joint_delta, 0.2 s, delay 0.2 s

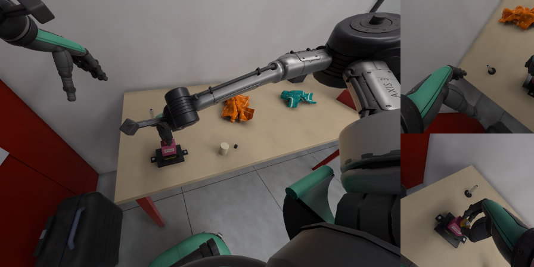R joints 122 46 -118 131 56 -67 91, 449 -88 101, 0 0 -100, 100 6 0, 16, tips 15 32 124, 25 62 125, 5 64 125, -10 42 56, -22 42 51. L joints 100 37 -70 90 80 -76 18, 585 76 257, 0 0 -100, -82 57 0, 96, tips 15 12 123, 21 -106 124, 4 -106 125, -13 -107 122, -28 -104 102. Torso joints 223. Camera 141 -38 454, 60 -34 -72, -44 -90 7

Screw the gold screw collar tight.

R468403542453556323728485t502526489i497485495m501485494r500500500l500500500 L499500500500500501500500
